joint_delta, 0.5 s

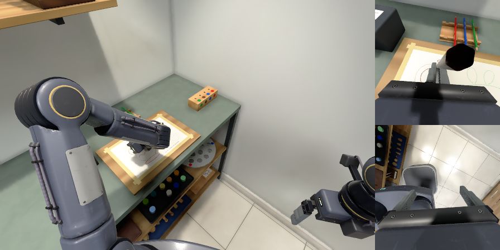R joints -16 -21 -8 126 -23 79 13, 241 -271 165, 0 0 -100, 0 -100 0, 110. L joints 4 34 9 115 -94 69 138, 479 344 40, 30 71 -64, 92 -39 0, 6. Torso joints 451. Base. Camera 51 16 627, 69 14 -71, 20 -98 0

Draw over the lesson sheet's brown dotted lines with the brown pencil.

R500500500500500501500500 L511487494518490486505494 B500500500
